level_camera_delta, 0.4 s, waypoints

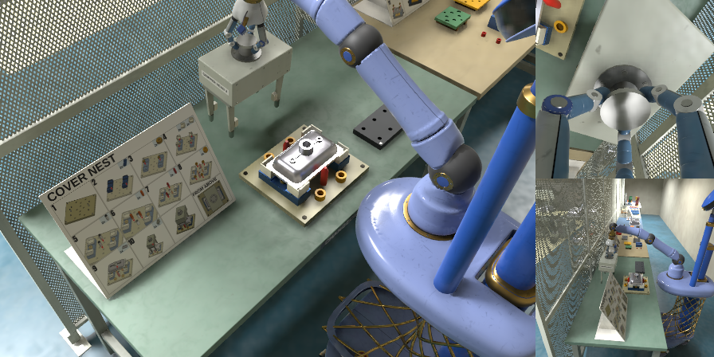R -54 848 1197, -11 99 10, -72 -15 68, 39, tips 0 -28 146, 24 14 146, -23 12 146. Base. Camera 1146, 0 76 65, 100 0 0

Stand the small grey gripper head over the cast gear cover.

R506483494500498500486t500507497i491496496m508496496 B500500500
